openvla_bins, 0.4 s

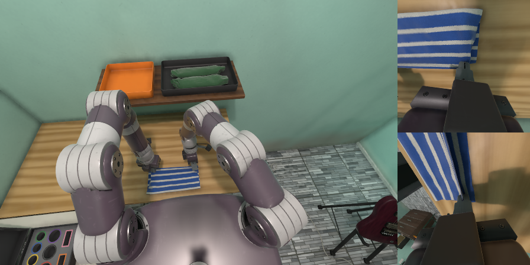R -21 183 911, 13 81 57, -9 -56 82, 2. L -228 184 873, 1 56 83, -99 -9 7, 1. Base. Head -6 56. Camera 1643, 0 -56 -83

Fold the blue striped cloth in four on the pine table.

128 128 128 128 128 128 11 133 129 105 128 124 121 0 128 128 128 128 128
